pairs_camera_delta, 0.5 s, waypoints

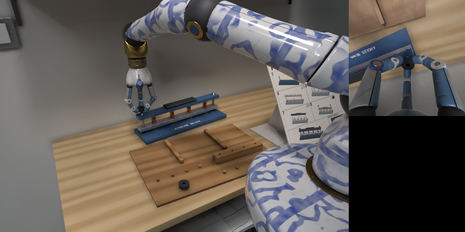R -117 -31 901, 3 90 44, -93 -13 33, 23, tips 0 -18 146, 19 11 146, -16 10 146. Base. Camera 488, -4 -90 -44

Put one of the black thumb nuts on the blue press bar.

position x=+1 y=+8 z=+4 rotation rx=+0.1 ry=+0.0 rz=+0.1 grip=-15 thumb thumb_x=+1 thumb_y=+11 thumb_z=-5 index index_x=-18 index_y=-9 index_z=-9 middle middle_x=+15 middle_y=-7 middle_z=-8 | base forward=+0 left=+0 turn_left=+0.0
